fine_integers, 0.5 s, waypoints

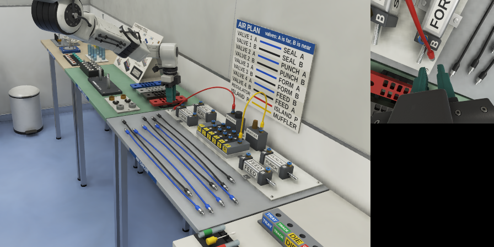R 992 101 932, 2 -8 -100, -98 -20 0, 20. Base. Camera -377 -982 1615, 73 53 -42, 61 -79 5
99164,10065,93178,23965,-19564,990,2026,0,0,0

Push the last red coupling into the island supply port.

99170,9900,91784,23969,-19557,1007,2026,9,-18,-1
